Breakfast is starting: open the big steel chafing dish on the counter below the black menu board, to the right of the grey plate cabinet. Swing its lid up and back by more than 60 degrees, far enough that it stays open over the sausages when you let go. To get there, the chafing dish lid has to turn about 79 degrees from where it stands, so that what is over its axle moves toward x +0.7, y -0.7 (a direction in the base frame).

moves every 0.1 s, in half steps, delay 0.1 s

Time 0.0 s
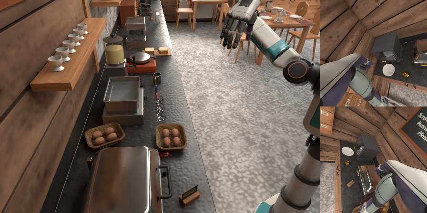C535 R568564436500600500433500426093t515490622i521603619m504605623r487605619l472601598e595565520 L592555334500600500567500574093t515510622i521397619m504395623r487394619l472399598e678549337

hold
R494506502498502502500t500504500i500497501m500496500r500496500l500498501
R482520501498504506500t500507500i500494502m500493500r500493500l500495503
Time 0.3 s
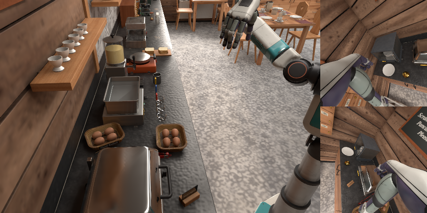C535 R567565436499600499433499426093t515491622i521603619m504604623r487604620l472601599e595565520 L592555334500600500567500574093t515510622i521397619m504395623r487394619l472399598e678549337

R468536501495506510500t500510500i500491503m500490500r500490500l500493504
R458548501493508511500t500510500i500490503m500489500r500490500l500493503
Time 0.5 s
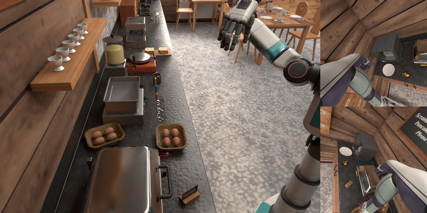C535 R563568436496600498431496428086t515497622i521598621m504598623r488598620l472597601e593570521 L592555334500600500567500574093t515510622i521397619m504395623r487394619l472399598e678549337

R454556496493510513500t500511500i500489502m500489500r500490500l501493503
R455562490493510513500t500511500i500489501m500489500r500490500l501493503
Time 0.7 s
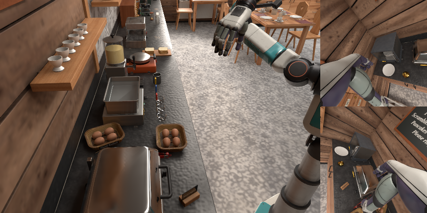C535 R558575436491599495429490431073t515504622i521591622m504591623r488592620l472592603e588578522 L591555334500600500567500574093t515510622i521397619m504395623r487394619l472399598e678549337

R459562489493510515500t500510500i500489501m500489500r500489500l500494502e453588488 L502498500
R463558485493510515500t500507500i500490500m500489500r500489500l500493502e480562500
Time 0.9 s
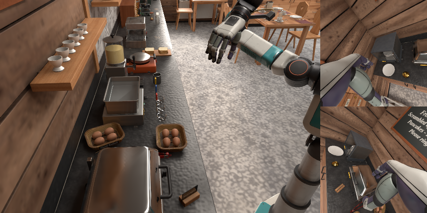C535 R553582435485599492427484434059t515510622i521583623m504584623r488585620l472588605e583588520 L591555334500600500567500574093t515510622i521397619m504395623r487394619l472399598e678549337

R469554483493508513500t500506500i500496500m500495500r500491500l500492502e520516522
R471554486493508513500t500505500i500499500m500495500r500496500l500493502
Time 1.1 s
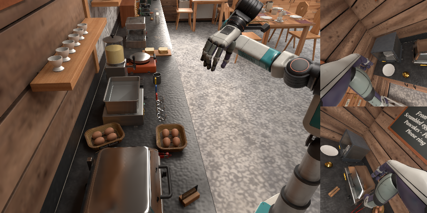C535 R549588432480597490426478437049t515514622i521578623m504578623r488578620l472583606e585590523 L591555334500600500567500574093t515510622i521397619m504395623r487394619l472399598e678549337

R467566481493512515500t500506500i500497500r500497500l500494501
R460580475491514517500t500503499i500494499m500497499
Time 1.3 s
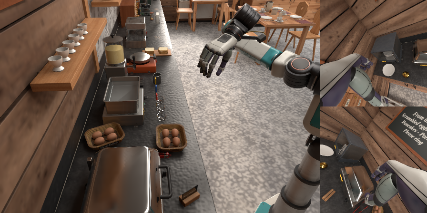C535 R545595430474596489425472441045t515518622i521578623m504576623r488577620l472579607e588589525 L592554334500600500567500574093t515510622i521397619m504395623r487394619l472399598e678549337

R458588469489512517500t500496500i500501500m500499500l500501500
R463590465488512519500t500498500i500499500l501500500
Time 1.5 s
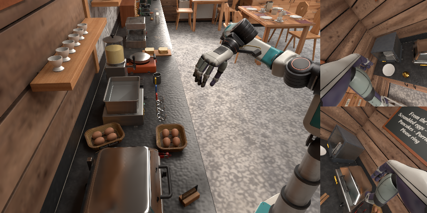C535 R540604427467593486424465445042t515518622i521575623m504575623r488576620l472578607e590589526 L591555334500600500567500574093t515510622i521397619m504395623r487394619l472399598e678549337

R467588463490514519500i500501500l500499500
R469588459488514519500t501518496i500489499m500495499
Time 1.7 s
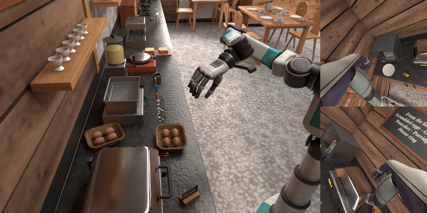C535 R536614423460590485424458451044t515517622i521576623m504575623r488575620l473578607e587590524 L592555334500600500567500574093t515510622i521397619m504395623r487394619l472399598e678549337

R471590458488514521500t500502500i500499500m500499500
R471590458488514521500t500499500m500501500l501498500 L500500500
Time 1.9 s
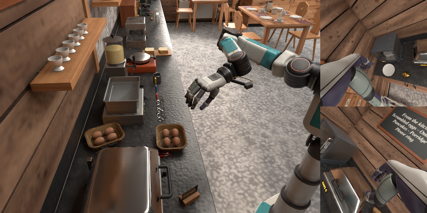C535 R532624418452586483425450457031t515526620i521570623m504573622r488575620l472577607e581594520 L592555334500600500567500574093t515510622i521397619m504395623r487394619l472399598e678549337

R473588458488514521500
R475588456488516521500
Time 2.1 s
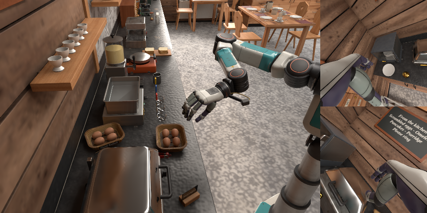C535 R529634413445581482427442463039t515520621i521574623m504575623r488575620l473576607e575601514 L591555334500600500567500574093t515510622i521397619m504395623r487394619l472399598e678549337

R475588456488516523500
R475590456488516523500
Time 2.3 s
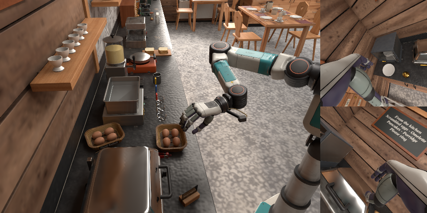C535 R526643408437576482430435470040t515520621i521575623m504575623r488575620l473575607e569611507 L592555334500600500567500574093t515510622i521397619m504395623r487394619l472399598e678549337

R475590458486516525500
R475588462486516525500
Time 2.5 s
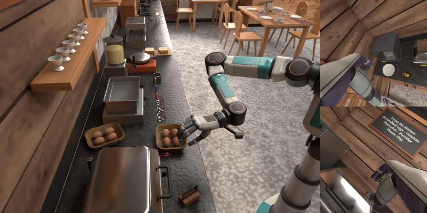C535 R523653403430569482435428478040t515520621i521575623m504575623r488575620l473575607e566622499 L591555334500600500567500574093t515510622i521397619m504395623r487394619l472399598e678549337

R478578468488516523500e493584435
R482566476490512519500e498564446
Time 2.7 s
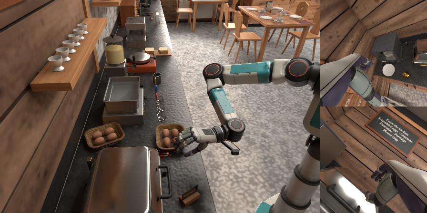C535 R520662400423562484440421485040t515520621i521575623m504575623r488575620l473575607e565632491 L591555334500600500567500574093t515510622i521397619m504395623r487394619l472399598e678549337

R483550485495506512500
R485538493
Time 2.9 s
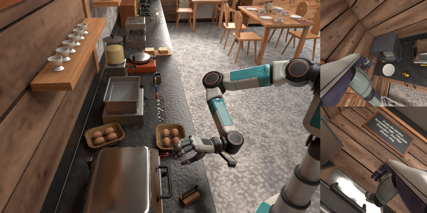C535 R518668398420557484444418489040t515520621i521575623m504575623r488575620l473575607e566637487 L591555334500600500567500574093t515510622i521397619m504395623r487394619l472399598e678549337

R490520497
hold
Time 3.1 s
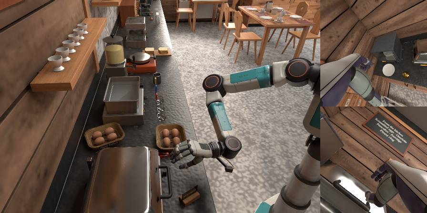C535 R516671397419557484444418489040t515520621i521575623m504575623r488575620l473575607e566638486 L591555334500600500567500574093t515510622i521397619m504395623r487394619l472399598e678549337

R500500500
hold
R500500500t500501500i500499500m500499500r500498500l499499501
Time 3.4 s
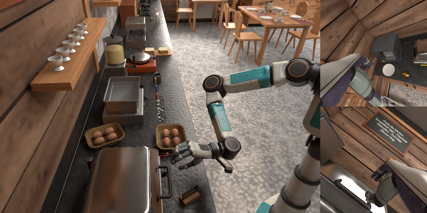C535 R516671397420557484444418489040t515520621i521575623m504575623r488575620l473575607e566638486 L592555334500600500567500574093t515510622i521397619m504395623r487394619l472399598e678549337

R498512500i499500500m500499500
R494526500t500506500i500497500m500498500r500495500l500497501
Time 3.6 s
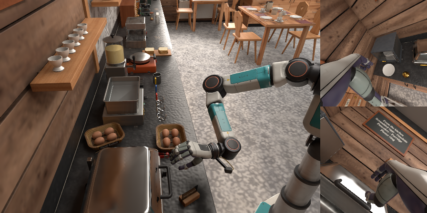C535 R516672397420557484444418489039t515520622i521574623m504575623r488574620l472575608e566639486 L592555334500600500567500574093t515510622i521397619m504395623r487394619l472399598e678549337

R488540499t500500501i500499500m500499500r500498500
R482550497t500502500i500496500m500496500r500496500l500497500
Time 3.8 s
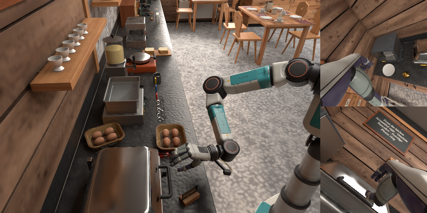C535 R515676397420557484444418489035t515523622i521573623m504574623r488571620l473573608e566641485 L592555334500600500567500574093t515510622i521397619m504395623r487394619l472399598e678549337

R480550496t500504500i500495500m500495500r500496500l500498500
R478542496m500495500r500495500l500497500
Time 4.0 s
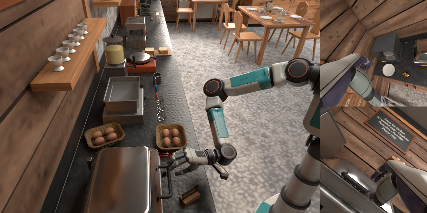C535 R512682397420557484444418489032t515523622i521570623m504571623r488569620l472571608e567643483 L591555334500600500567500574093t515510622i521397619m504395623r487394619l472399598e678549337

R480530496t500504500i500495500m500495500r500494500l500496500
R484518497t500504500i500495500m500495500r500494500e499504486
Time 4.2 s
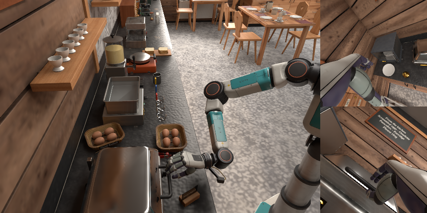C535 R510686396420557484444418489026t515526622i521567623m504568623r488566620l472569608e568645482 L591555334500600500567500574093t515510622i521397619m504395623r487394619l472399598e678549337

R488510499t500504500i500495500m500495500r500494500l500496500e497500490
R492504499t500504500i500494499m500495500r500494500l500495500
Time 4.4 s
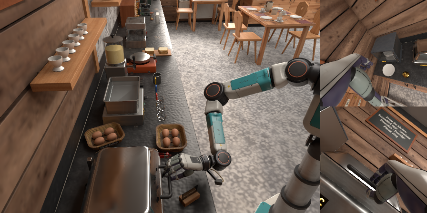C535 R508687396419557484444418489021t515529622i521564623m504564623r488562620l472567608e567645480 L592555334500600500567500574093t515510622i521397619m504395623r487394619l472399598e678549337

R496504500t500504500i500495499m500495500r500494500l500494500
Rt500504500i500501500m500495500r500494500l500494500
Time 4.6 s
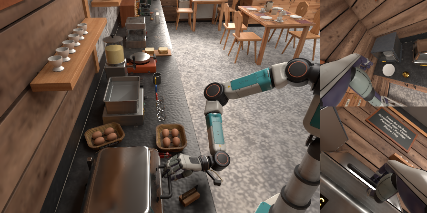C535 R508688396419557484444418489016t515531622i521561622m504561623r488558620l472563608e567645480 L592555334500600500567500574093t515510622i521397619m504395623r487394619l472399598e678549337

Rt500505500m500495500r500494499l500494500
Rt500505500m500495500r500498499l500494499
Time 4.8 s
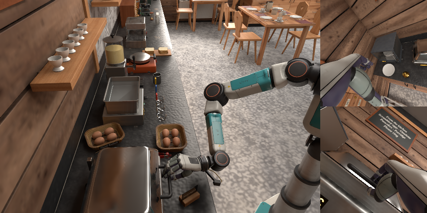C535 R508688396420557484444418489012t515534622i521563623m504558623r487556620l472559608e567645480 L592555334500600500567500574093t515510622i521397619m504395623r487394619l472399598e678549337

Rt500505500i500502500m500495500r500499499l500494499
Rt499505500m500500499l501500500
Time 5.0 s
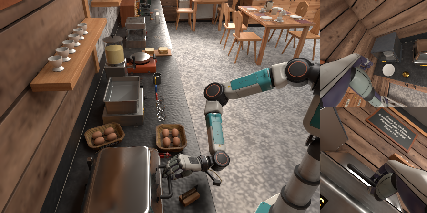C535 R508688396420557484444418489009t515536622i521564623m504556624r487556620l472557607e567645480 L591555334500600500567500574093t515510622i521397619m504395623r487394619l472399598e678549337

Rt500502499i500499500m500498499r500498499l501502500
R502492500t501510496i500495499m500496498l501501500
R500478500498502500500t502517492i500490498m500492497r501496499l500498500
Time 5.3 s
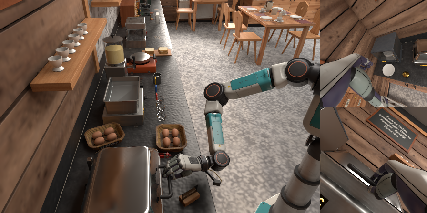C535 R508688396420557484444418488008t515537622i521564623m504557623r487557620l473559608e567645480 L591555334500600500567500574093t515510622i521397619m504395623r487394619l472399598e678549337

R500458500t503521490i500490497m501492496r501496498
R498442500t503521490l500499500
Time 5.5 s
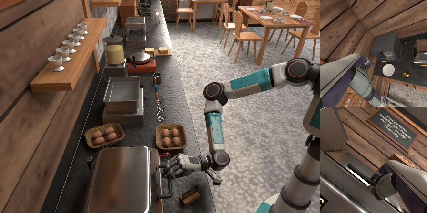C535 R507685396420558485443418489005t515538622i521559622m504555623r487556620l472558608e567644481 L591555334500600500567500574093t515510622i521397619m504395623r487394619l472399598e678549337

R494428500500500504500m501493497r500496499l500498500
R490416499r500497499
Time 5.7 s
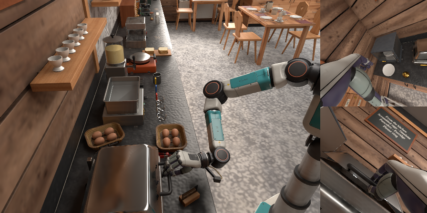C535 R507679396420557485444418489003t516539621i521559622m505555622r488555619l473557608e566641483 L591555334500600500567500574093t515510622i521397619m504395623r487394619l472399598e678549337

R482406501e487456515
R476402500498500502500r501496499l501498500e487456513
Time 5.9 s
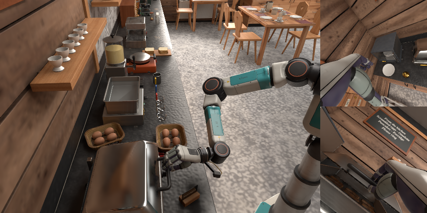C535 R505670396419557485444418489003t516539621i521559621m505554622r487555619l472557608e564636485 L591555334500600500567500574093t515510622i521397619m504395623r487394619l472399598e678549337

R470402500498500504500e489462509
R464404499e489464507
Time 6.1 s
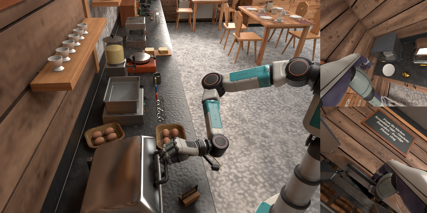C535 R501660395419556484445417489002t516540621i521558621m505554622r487554619l473557608e563632486 L591555334500600500567500574093t515510622i521397619m504395623r487394619l472399598e678549337

R458404499e490466503
R452406498498502504500t501518492e490470497
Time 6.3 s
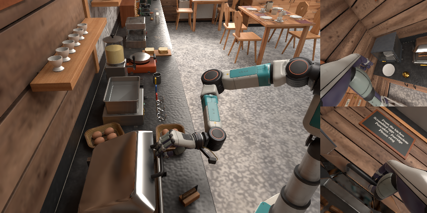C535 R497650395418556484446417489001t516540621i521558621m505553622r488554619l473557607e562628486 L591555334500600500567500574093t515510622i521397619m504395623r487394619l472399598e678549337

R448410498
R444414498498500504500m500496498
